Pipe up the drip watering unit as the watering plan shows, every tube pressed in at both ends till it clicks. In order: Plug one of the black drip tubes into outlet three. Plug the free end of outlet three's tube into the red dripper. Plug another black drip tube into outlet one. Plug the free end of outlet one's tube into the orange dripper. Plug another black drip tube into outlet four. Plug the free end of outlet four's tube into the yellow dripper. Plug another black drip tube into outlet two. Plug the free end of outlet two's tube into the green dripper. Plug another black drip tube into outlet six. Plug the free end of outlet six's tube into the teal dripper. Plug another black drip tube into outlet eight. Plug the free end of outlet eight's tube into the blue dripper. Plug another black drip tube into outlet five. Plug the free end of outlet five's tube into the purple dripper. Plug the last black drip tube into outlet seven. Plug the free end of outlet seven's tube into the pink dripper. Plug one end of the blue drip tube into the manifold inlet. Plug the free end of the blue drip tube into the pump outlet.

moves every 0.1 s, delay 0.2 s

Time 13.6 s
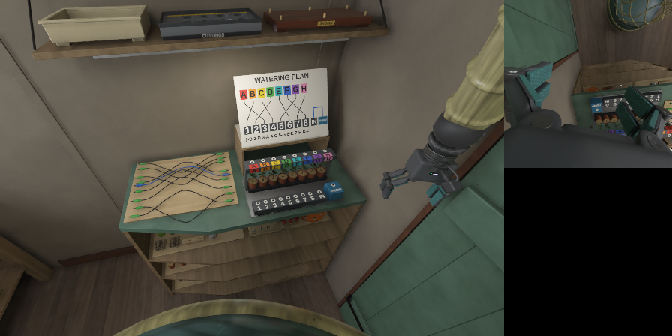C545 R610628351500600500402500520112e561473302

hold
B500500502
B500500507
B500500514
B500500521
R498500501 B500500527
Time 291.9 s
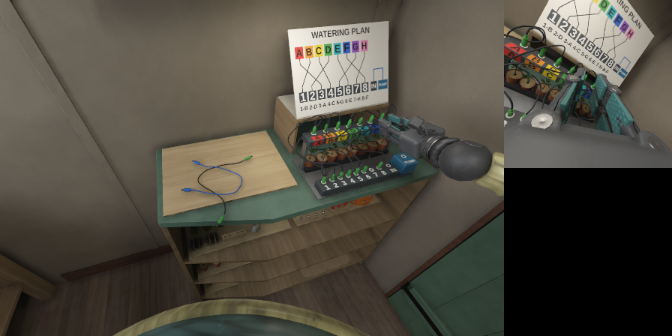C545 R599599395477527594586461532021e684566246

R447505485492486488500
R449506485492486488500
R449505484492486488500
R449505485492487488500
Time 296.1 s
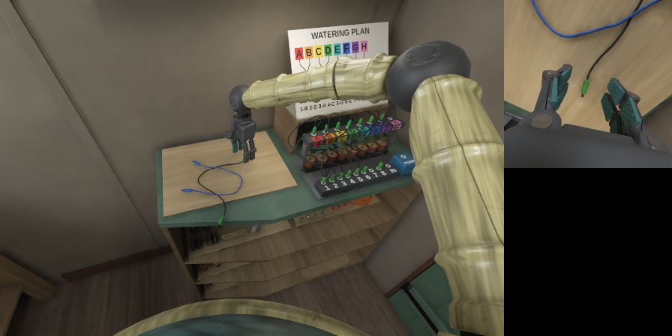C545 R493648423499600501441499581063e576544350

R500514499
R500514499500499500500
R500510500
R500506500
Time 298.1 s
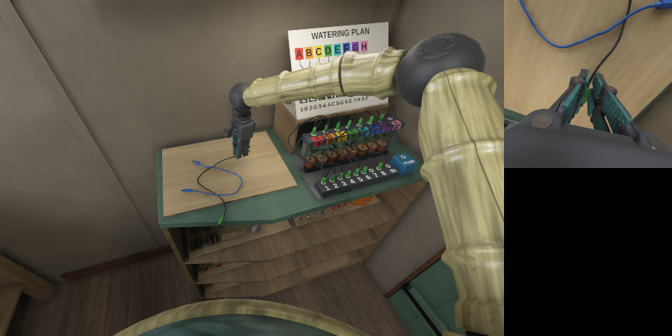C545 R490637420489599505455491589010e581537347

R495455492502515511500
R494455492502515511500
R495455493502515511500
R495456492503514511500
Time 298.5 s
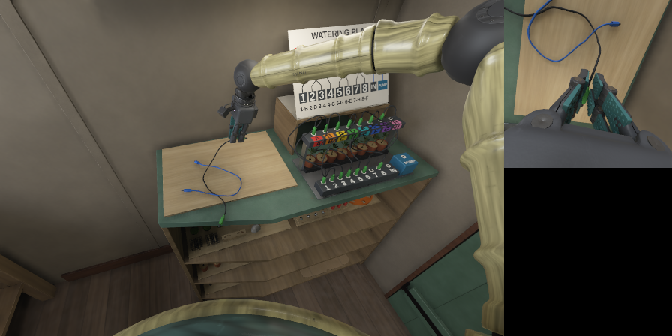C545 R487617416475596513479482596010e590525340

R495456492503514511500e515472480
R495455492502515511500e512471479
R494455491501514511500e512474479
R495455492501514511500
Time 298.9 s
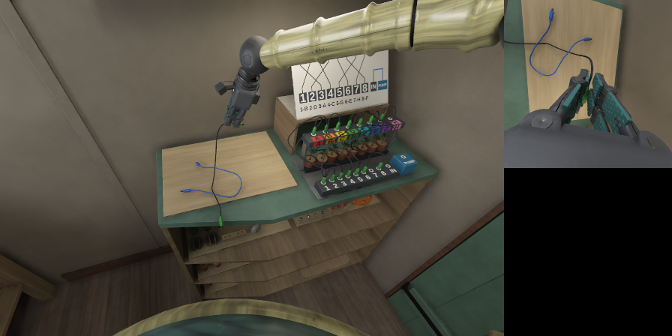C545 R485600413465591522501477597010e596513331

R496455492501514512500
R496455491501514512500
R496455491501513512500e508474474
R496456491501513513500
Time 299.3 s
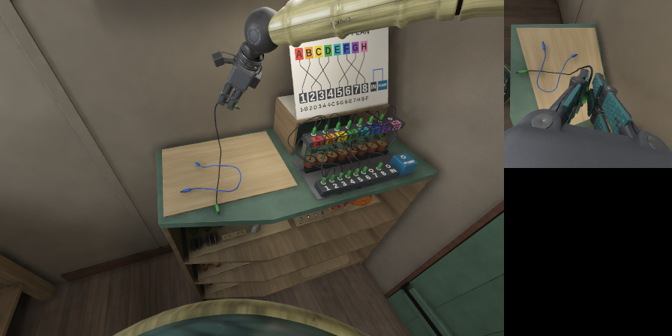C545 R483580409455583532526478594010e601502320

R496456491501513513500
R496457491501513513500
R496456491500513513500e499472470
R496456491500512513500e496470468
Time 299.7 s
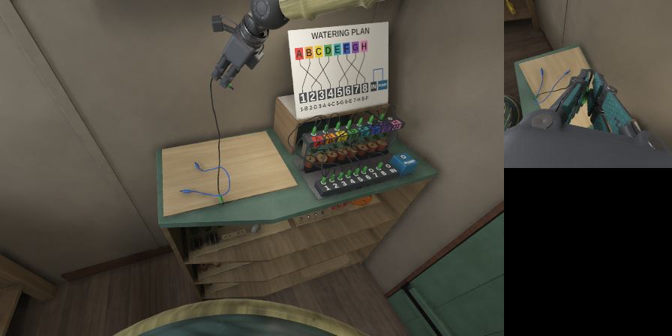C545 R481561405447573543548484586010e603490308

R497457491501512512500e493470467
R497460491501512511500
R497466493500510510500
R497472494500508508500
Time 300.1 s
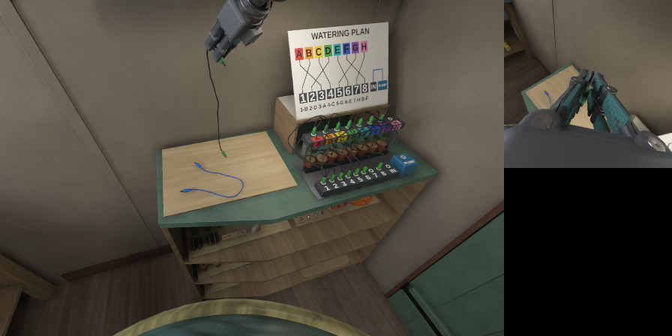C545 R480540401444562555567495574010e601477294

R499482497500506505500
R499489498501503503500
R499496499
R500499500500501501500
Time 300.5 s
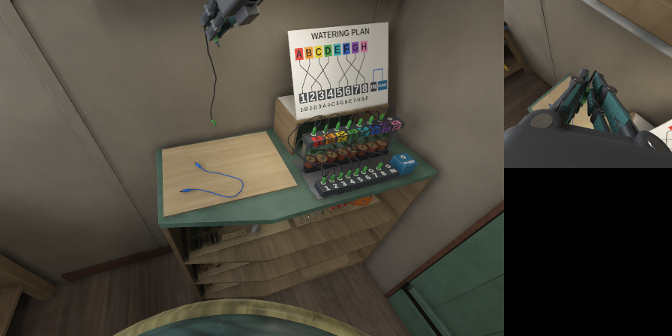C545 R479533400443557559572500569010e598471287

hold
hold
hold
hold
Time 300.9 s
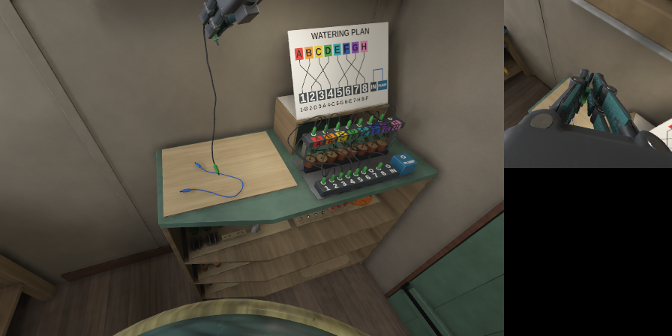C545 R479533400443557560573501569010e597471286

hold
hold
hold
hold
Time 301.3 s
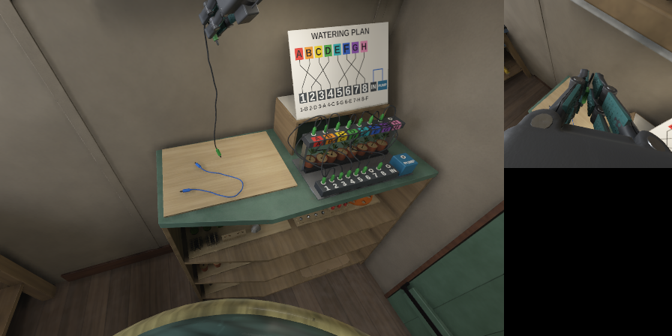C545 R479533400443557560573501569010e597471286

hold
hold
hold
hold
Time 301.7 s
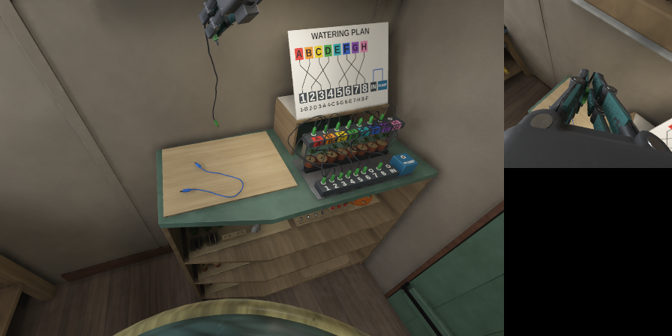C545 R479533400443557560573501569010e597471286

hold
hold
hold
hold
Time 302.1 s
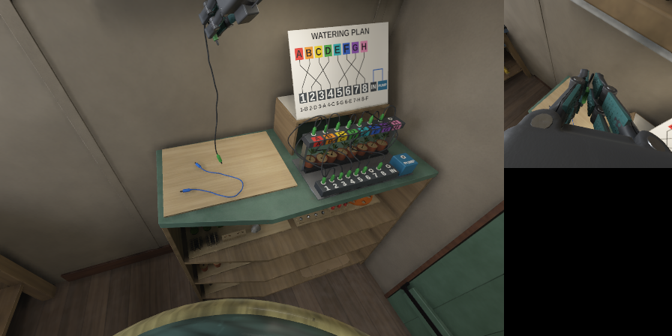C545 R479533400443557560573501569010e597471286

hold
hold
hold
hold
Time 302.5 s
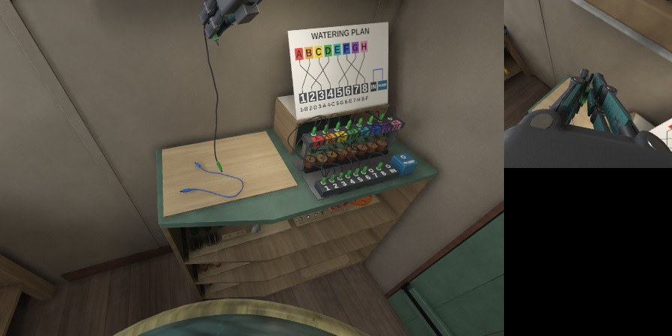C545 R479533400443557560573501569010e597471286

hold
hold
hold
hold
